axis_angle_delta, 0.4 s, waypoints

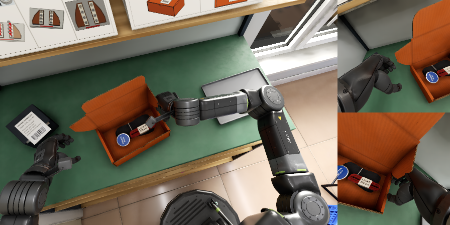R 549 -112 940, -1 10 -100, 97 -22 -3, 35, tips 15 21 124, 21 70 125, 4 73 125, -13 73 122, -28 75 109. L 599 207 1000, 4 -35 -93, -99 9 -7, 48, tips 15 -14 125, 21 -77 126, 4 -76 126, -12 -75 122, -27 -77 109. Base. Camera 308 65 1652, 29 -26 -92, -61 -79 3

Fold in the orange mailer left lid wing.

right position: -0.2 -0.1 -1.9; rotation: -0.38 0.93 0.03 2.5; gripper: 4.1; thumb: 0.1 0.1 0.0; index: 0.0 1.4 0.2; middle: 0.0 0.0 0.0; little: 0.0 0.0 0.0
left position: 6.8 -0.4 1.5; rotation: -0.97 -0.14 -0.22 17.7; gripper: 4.2; thumb: 0.0 -0.4 0.0; index: 0.0 0.3 0.0; middle: 0.0 0.2 0.0; ring: 0.0 0.1 0.0; little: 0.0 0.1 0.0
base: 0.0 0.0 0.0
